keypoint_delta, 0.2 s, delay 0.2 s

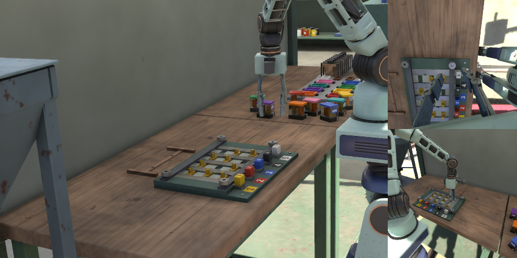R 222 499 1853, 0 100 0, 97 0 -22, 53. Base. Camera 1539, -2 28 96, 100 6 0

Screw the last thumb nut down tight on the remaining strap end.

R499481500476500506528499494 B500500500
